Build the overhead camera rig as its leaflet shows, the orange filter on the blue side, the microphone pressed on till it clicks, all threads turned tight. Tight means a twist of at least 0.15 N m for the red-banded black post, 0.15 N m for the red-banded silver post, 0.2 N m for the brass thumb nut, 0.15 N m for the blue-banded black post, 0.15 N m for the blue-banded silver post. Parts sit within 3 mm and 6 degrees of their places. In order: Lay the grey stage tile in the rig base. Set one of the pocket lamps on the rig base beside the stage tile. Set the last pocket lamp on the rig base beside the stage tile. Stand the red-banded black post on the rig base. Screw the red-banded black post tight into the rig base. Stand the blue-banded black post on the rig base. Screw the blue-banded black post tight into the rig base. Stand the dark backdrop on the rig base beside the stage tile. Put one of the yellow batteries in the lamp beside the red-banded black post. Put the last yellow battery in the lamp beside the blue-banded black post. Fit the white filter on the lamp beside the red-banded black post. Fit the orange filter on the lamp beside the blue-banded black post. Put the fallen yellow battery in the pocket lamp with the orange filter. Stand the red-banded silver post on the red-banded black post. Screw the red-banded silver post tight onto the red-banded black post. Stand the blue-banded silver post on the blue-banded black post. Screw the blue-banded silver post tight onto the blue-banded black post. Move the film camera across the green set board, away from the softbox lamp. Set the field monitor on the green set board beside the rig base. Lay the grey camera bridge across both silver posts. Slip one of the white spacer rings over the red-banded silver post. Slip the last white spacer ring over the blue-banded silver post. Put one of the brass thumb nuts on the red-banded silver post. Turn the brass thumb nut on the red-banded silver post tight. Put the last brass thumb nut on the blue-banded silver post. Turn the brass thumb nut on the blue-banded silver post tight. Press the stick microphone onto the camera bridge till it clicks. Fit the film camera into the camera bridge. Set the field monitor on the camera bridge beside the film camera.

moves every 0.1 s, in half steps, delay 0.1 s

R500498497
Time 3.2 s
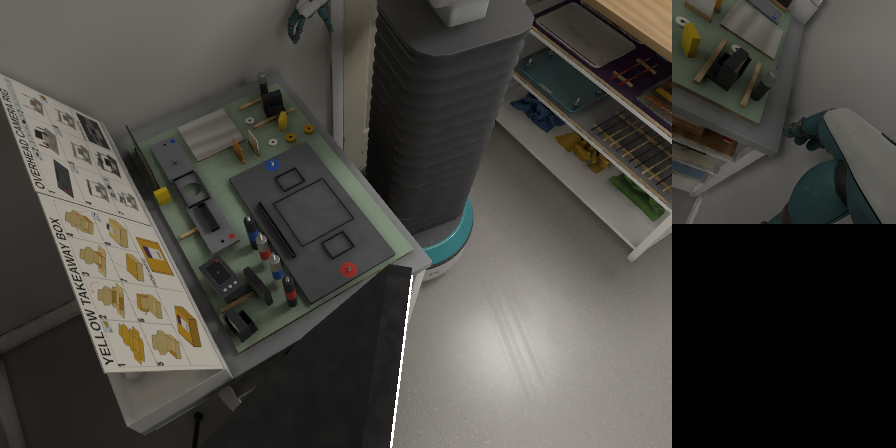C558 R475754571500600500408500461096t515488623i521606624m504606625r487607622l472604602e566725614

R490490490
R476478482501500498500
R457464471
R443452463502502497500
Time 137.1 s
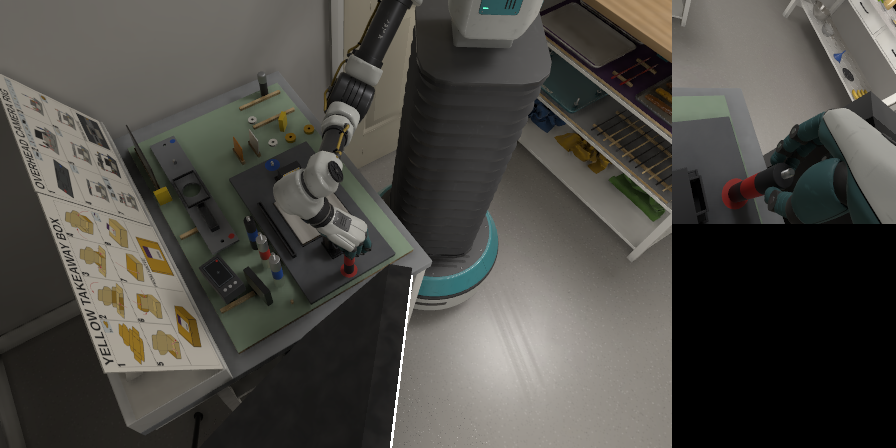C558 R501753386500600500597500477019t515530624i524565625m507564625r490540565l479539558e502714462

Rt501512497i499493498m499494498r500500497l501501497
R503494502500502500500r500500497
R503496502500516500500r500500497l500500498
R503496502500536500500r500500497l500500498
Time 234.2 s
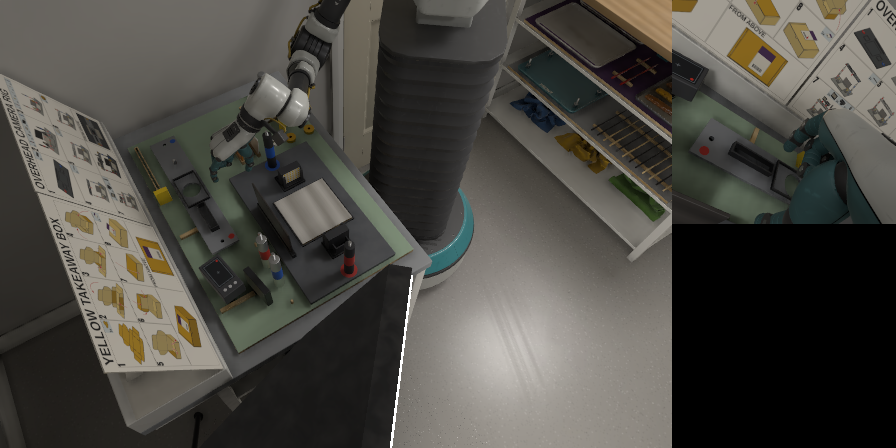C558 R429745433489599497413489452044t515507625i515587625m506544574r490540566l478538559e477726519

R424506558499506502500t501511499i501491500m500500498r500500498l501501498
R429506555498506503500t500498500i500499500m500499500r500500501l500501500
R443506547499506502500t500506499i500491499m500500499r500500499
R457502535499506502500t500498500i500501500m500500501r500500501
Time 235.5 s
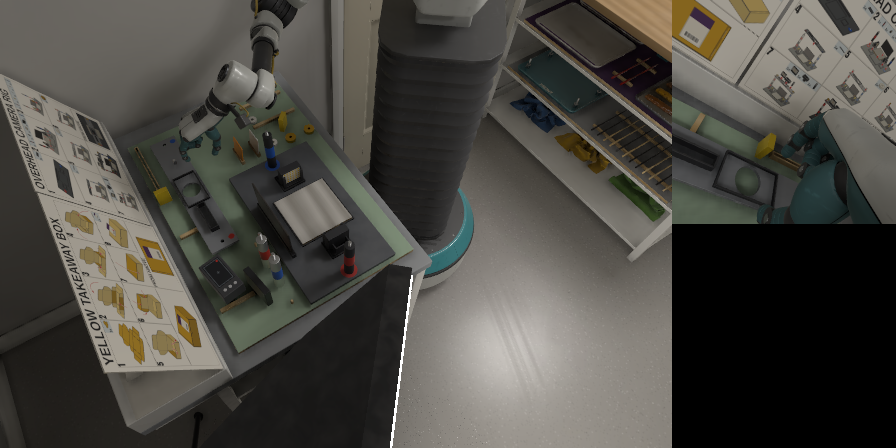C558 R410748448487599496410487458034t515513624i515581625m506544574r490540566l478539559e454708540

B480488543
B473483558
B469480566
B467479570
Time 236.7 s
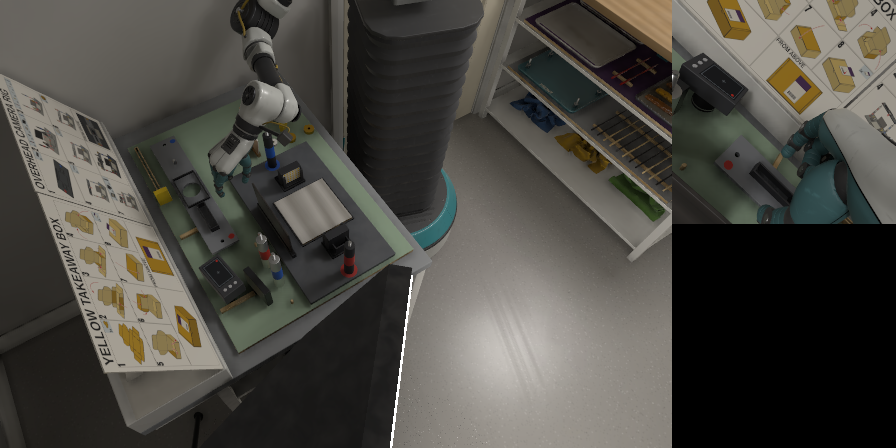C558 R433747424489599492430487430034t515513624i515581625m506544574r490540566l478539559e443709525

hold
R496498502
R482502507500502500500
R463508513
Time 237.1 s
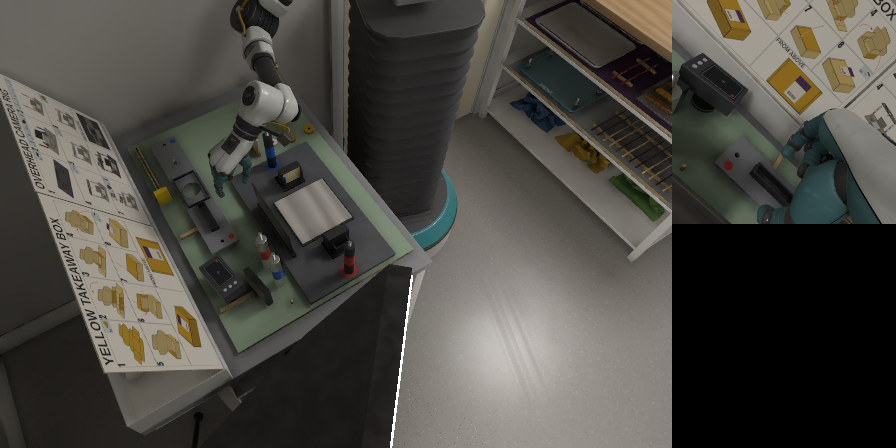C558 R432747424489599492430487430034t515513624i515581625m506544574r490540566l478539559e442708525

R441516519499504502500
R426522522497506500500
R414526526497508500500
R411526526497508500500
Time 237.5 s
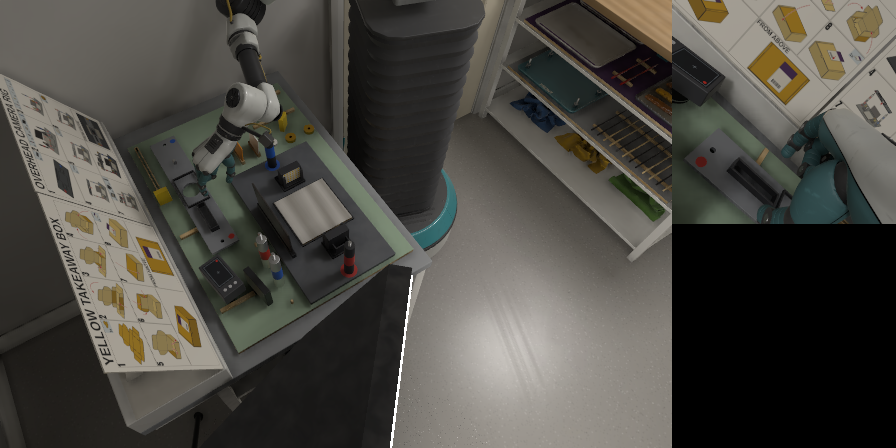C558 R419752427489599491428486433034t515513624i515581625m506544574r490540566l478539559e435699529

R410524528499508502500
R410526528499506502500
R410526528498506503500
R410526528496508502500
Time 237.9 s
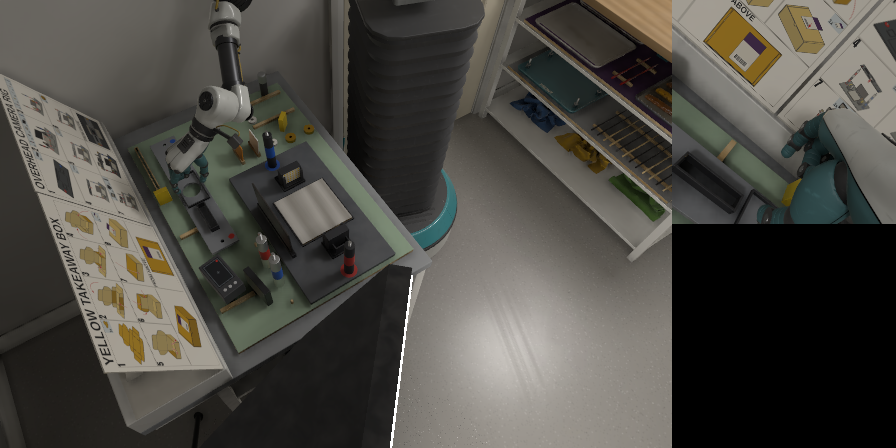C558 R401758433488599491425485436034t515513624i515581625m506544574r490540566l478539559e429689531

R413524527497508500500
R418522526499506502500
R433518523499506502500
R450514517
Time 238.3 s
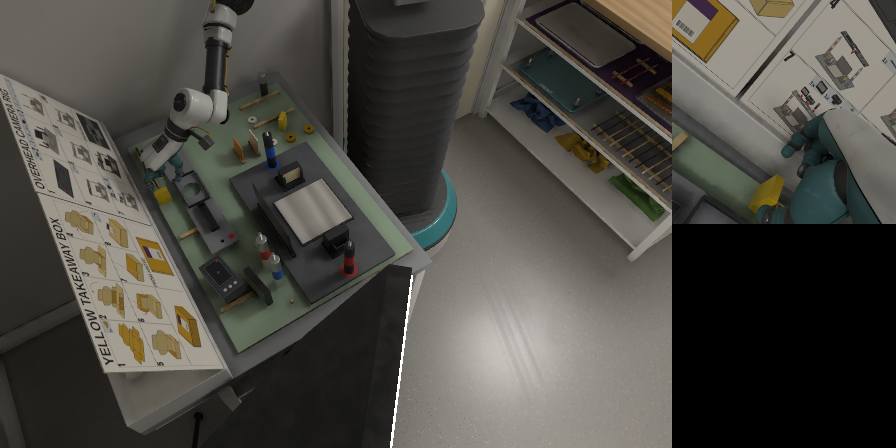C558 R383763438487599490422483440034t515513624i515581625m506544574r490540566l478539559e430690531

R473506510
hold
hold
hold
hold
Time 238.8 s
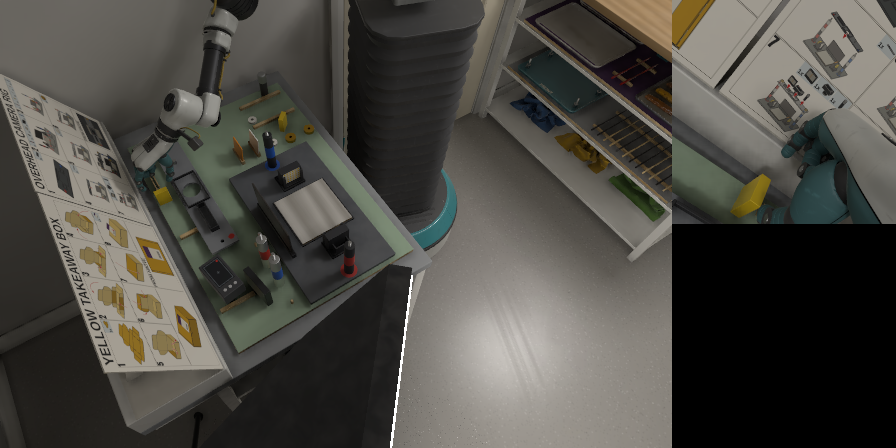C558 R377765439487599490421483441034t515513624i515581625m506544574r490540566l478539559e432693530

hold
R504494501
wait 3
R503514500499508502500
R506534499500514503500
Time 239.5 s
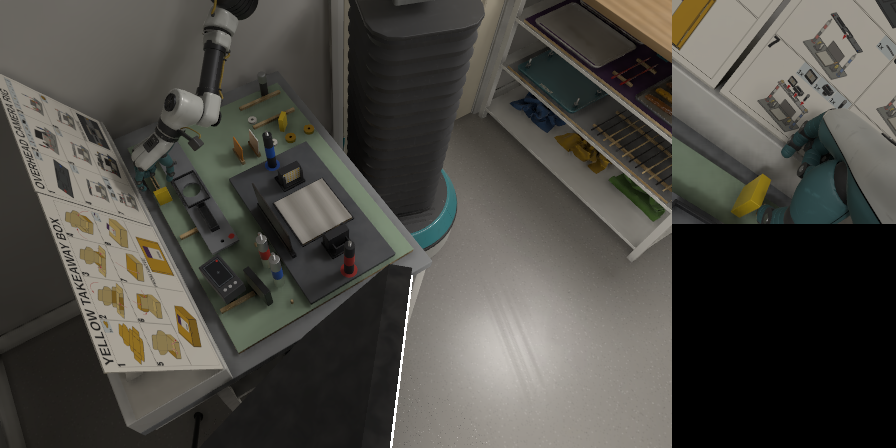C558 R378765439487599490421483441034t515513624i515581625m506544574r490540566l478539559e432693530

R508548499502512501500
R507540498502506501500
R506524499
R504508501499502502500
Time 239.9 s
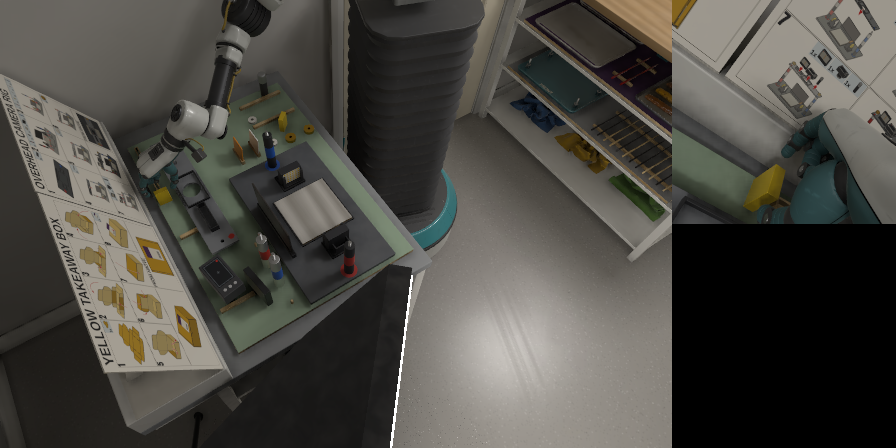C558 R378773439485599491417483447034t515513624i515581625m506544574r490540566l478539559e439704526

hold
Rt500505500i500495500
hold
Rt500505500i500495500
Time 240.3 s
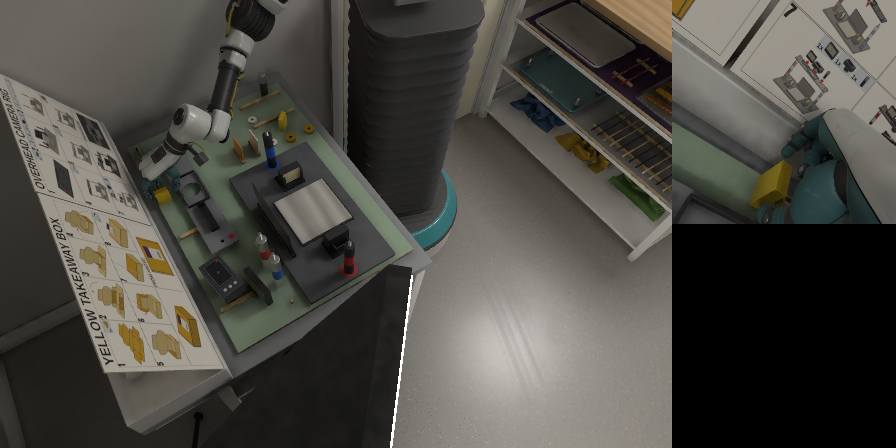C558 R378775439485598491417482448033t515514624i515579625m506544574r490540566l478539559e440705526

Rt500504500i500495500
Rt500504500i500495500
Rt500504500i500495500
Rt500504500i500495500
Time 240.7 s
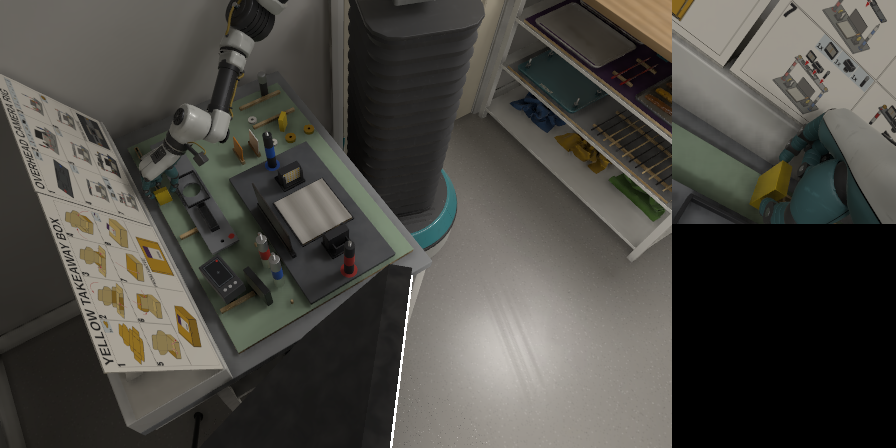C558 R378775439485598491417482448024t516519625i515573625m506544574r490540566l478539559e440705526

Rt500504500i500495500
Rt499501500i500499500
Rt500509498i501491498m500500499r500500499l501500499
Rt501517496i502484495m500500497r500500497l501500497
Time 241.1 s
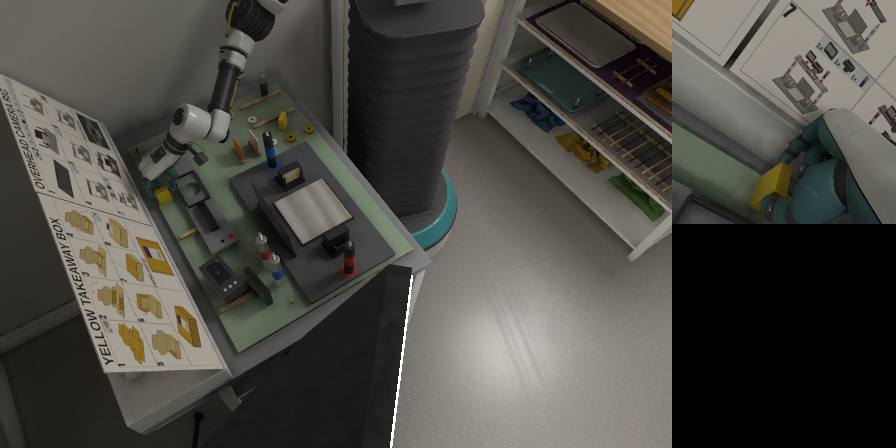C558 R378775439485598491417482448020t515522625i515570626m506544574r490540566l478539559e440705526

Rt502521494i503479493
Ri503480494m500500497r500500497l501500497
Rt502522494i503479494m500500497r500500497
Rm500500497l500500498
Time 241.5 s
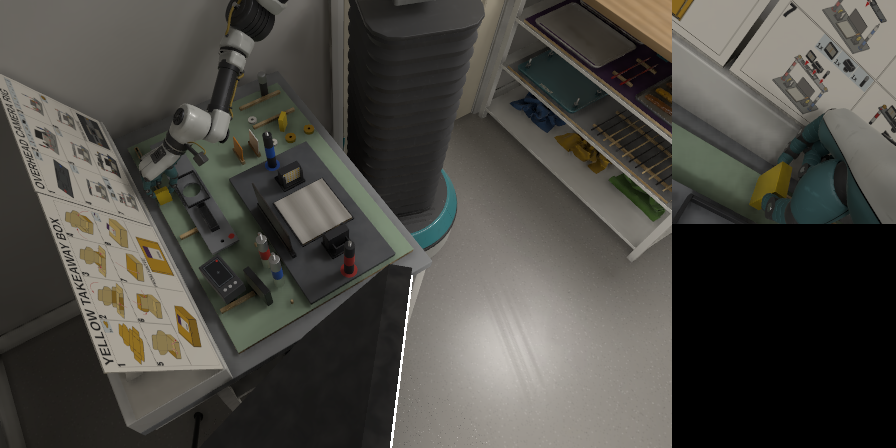C558 R378775439485598491417482448017t515523624i516568625m507544570r490540562l479540556e440705526

Rm500500497r500500497l500500498
hold
Rm500500497r500501497l500501498
R502482501
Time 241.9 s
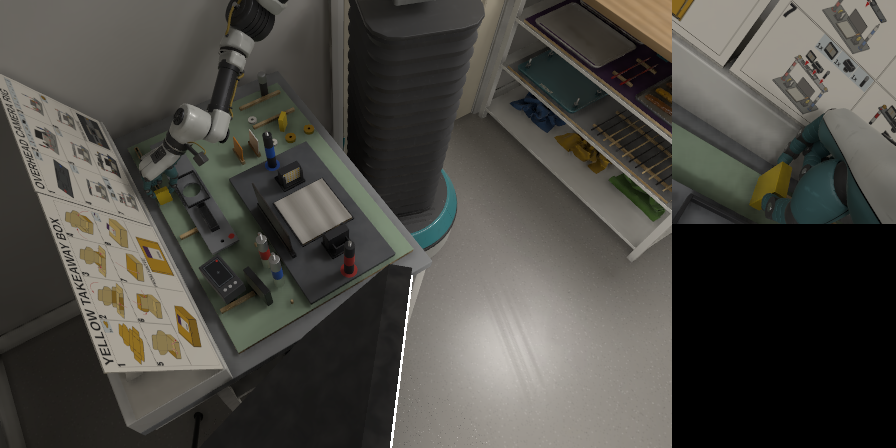C558 R378775439485598491417482448017t515523624i515568625m507544567r491540559l479540553e440705526

R502458501m500500497l500501498
R510430497m500501498r499501499
R529412491
R556414484
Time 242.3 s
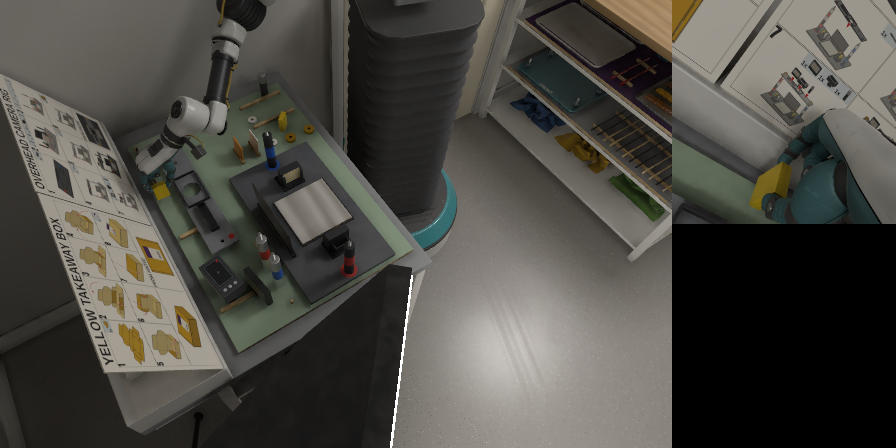C558 R379766438484598491417482448018t515523624i515568625m507544563r490541557l478541551e436700528

R585434476m500501499r500501499l500501500
R603452469
R608460465
R608460465
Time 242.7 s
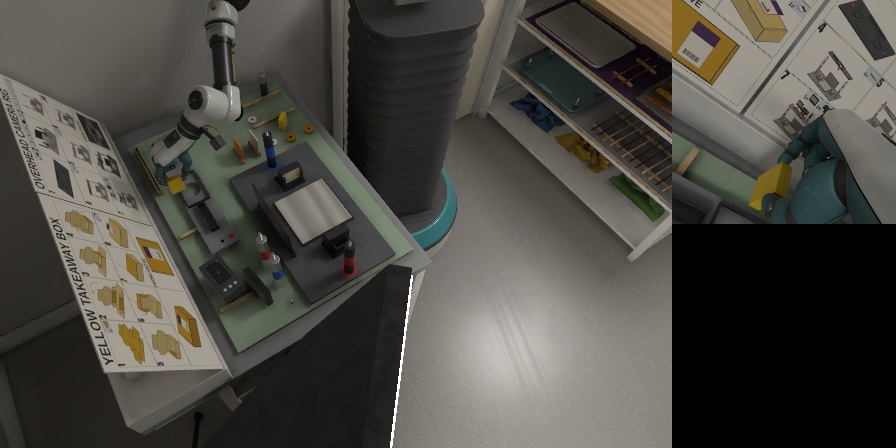C558 R395754433484598490417482448018t515523624i515568625m507546562r490542556l478542551e429687530

R607462467
R607464467
R607464467
R608464465500498500500
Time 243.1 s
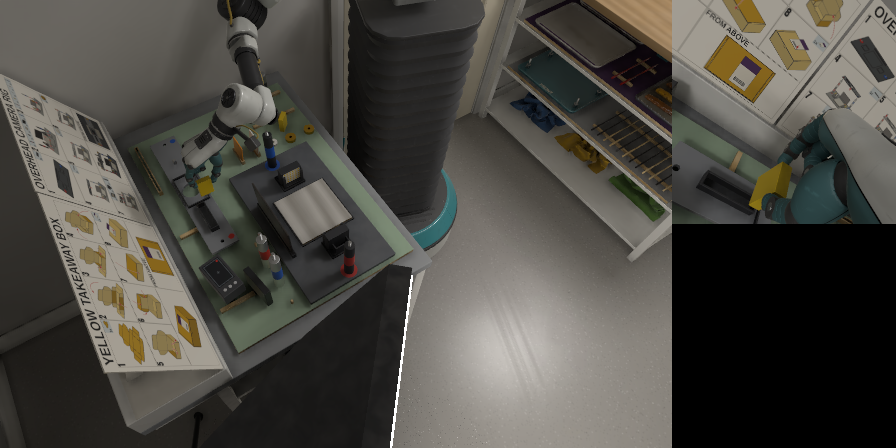C558 R416747427484598491417482448018t515523624i515568625m507546562r490542556l478542551e436700526

R606464464
R606464464
R605464466
R607464467
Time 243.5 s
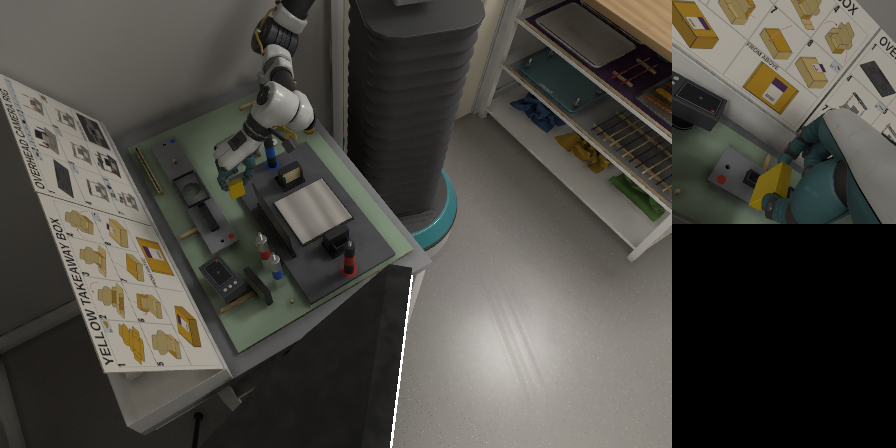C558 R438740420485598490417482447018t515523624i515568625m507546562r490542556l478542551e455717517

R607464467
R607464467
R605464466
R605464466
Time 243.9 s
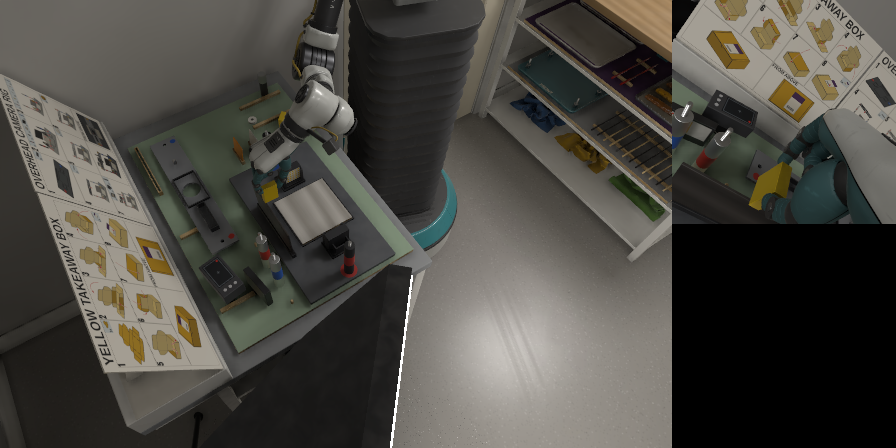C558 R459734413484598491417482447018t515523624i515568625m507546562r490542556l478542551e479725504

R607464467
R605470469
R608478468
R601502471
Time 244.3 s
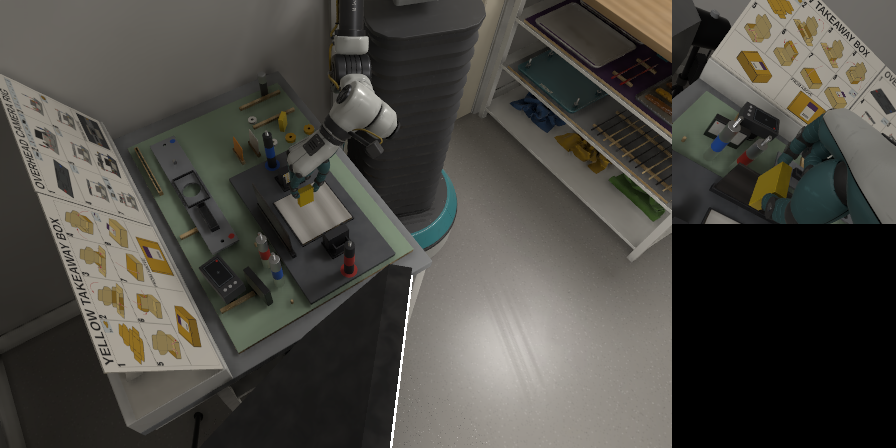C558 R480728406484598491417482447018t515523624i515568625m507546562r490542556l478542551e503724494

R590536472
R566570482
R540590490
R517592498
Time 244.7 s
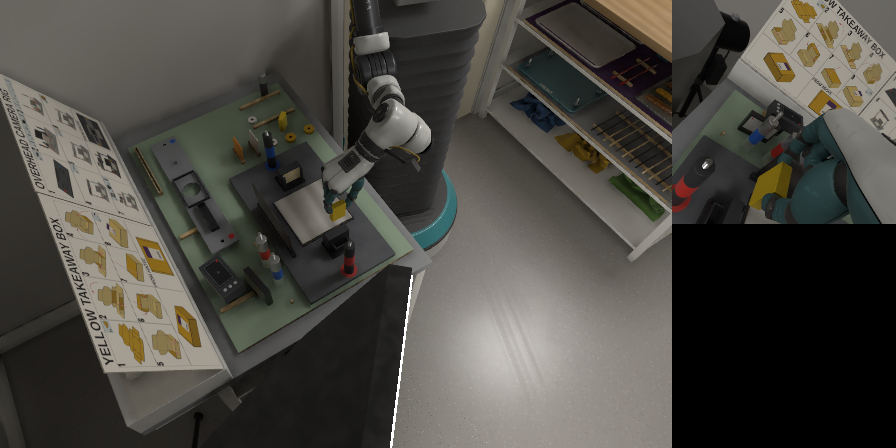C558 R496737400484598491417482447018t515523624i515568625m507546562r490542556l478542551e518721492

R504580501
R500550503
R502522504
hold
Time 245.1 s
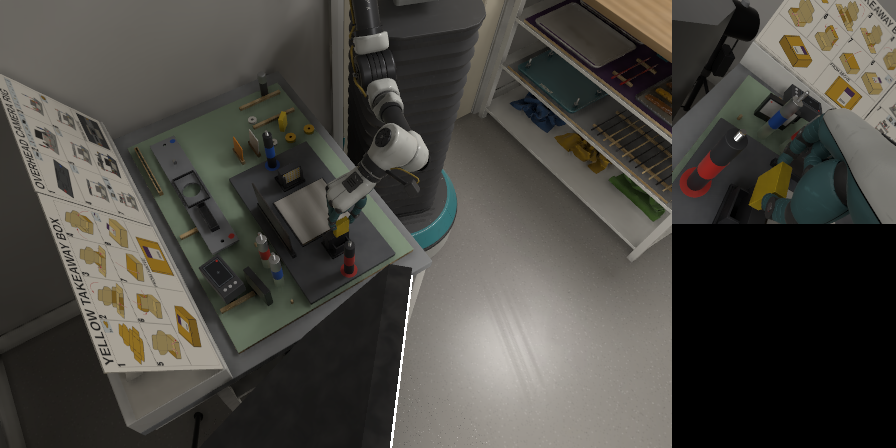C558 R497751400484598491417482447018t515523624i515568625m507546562r490542556l478542551e518724496

hold
R502496501
R502498501
R500506500
R501514498501500498500
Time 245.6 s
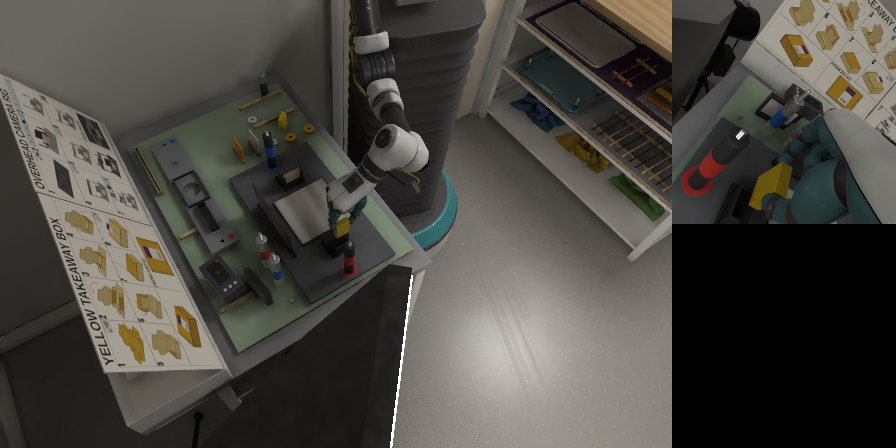C558 R497752400485598491417482447018t515523624i515568625m507546562r490542556l478542551e518724497

R501520498504500498500
R501518498
R499520502t503522494r500501499
R499520504
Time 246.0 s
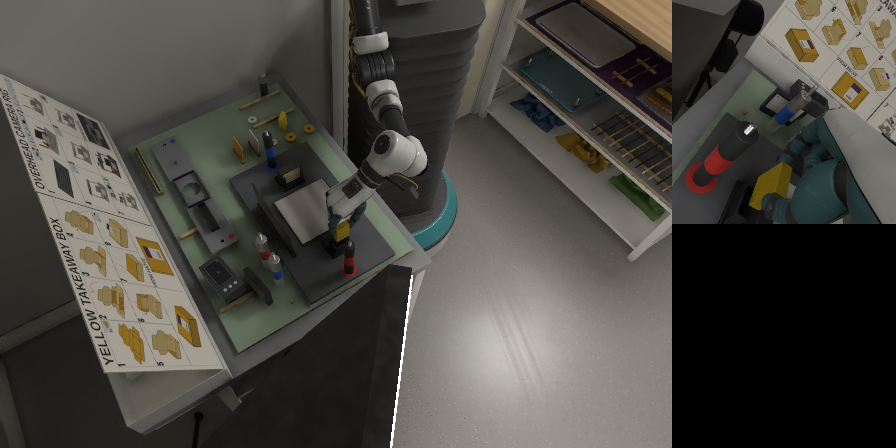C558 R497756399486599492417484447018t515523624i515568625m507546562r490542556l478542551e518724496

R499520504
R499516504
R500510503
R502502504
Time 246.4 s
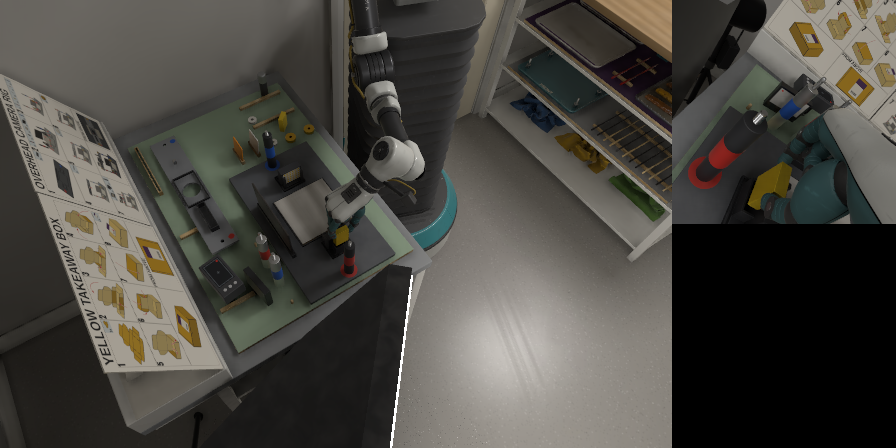C558 R497760400485599492417484447018t516523624i515568625m507546562r490543556l478542551e517724497

hold
hold
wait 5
R500498503
R500498503501500498500
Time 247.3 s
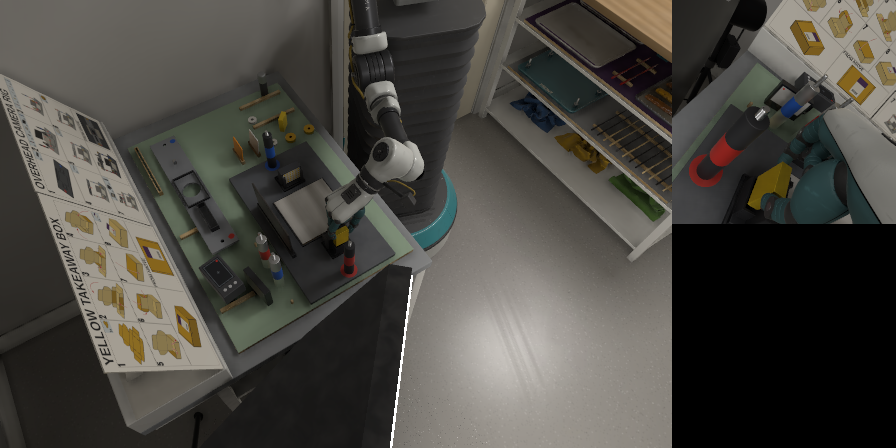C558 R497761400485599492417484447018t516523624i515568625m507546562r490543556l478542551e517725497

R500498503503500500500
hold
hold
hold
